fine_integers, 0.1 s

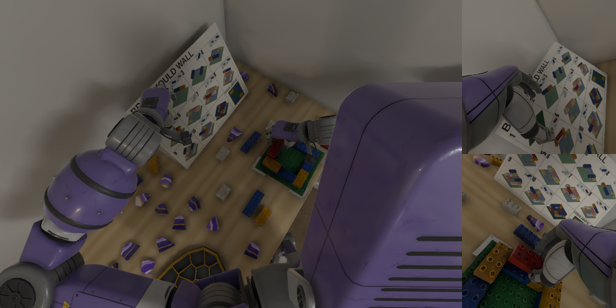R 445 -100 72, 1 -1 -100, 75 66 0, 25, tips 15 26 124, 24 67 125, 7 67 125, -10 42 56. L 534 209 278, 25 -4 -97, -95 17 -26, 71, tips 15 -4 124, 24 -90 125, 6 -90 126, -10 -40 66. Base. Camera 197 125 769, 35 -7 -94, -27 -96 -2
44513,-9955,7174,12878,28547,-23,2534,1538,2622,12424,2421,6662,12474,723,6652,12529,-1009,4215,5618,53442,20892,27793,-18972,22700,-2972,7098,1483,-409,12432,2366,-8997,12548,607,-9016,12569,-982,-4038,6564,0,0,0

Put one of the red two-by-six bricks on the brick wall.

44267,-10228,6777,12814,28080,-393,1035,1921,6180,10915,2179,5018,11895,551,4872,11719,-1007,4218,5610,53442,20889,27807,-18970,22697,-2973,7114,1473,-401,12431,2367,-9034,12549,610,-9074,12577,-986,-4074,6521,-15,-11,0
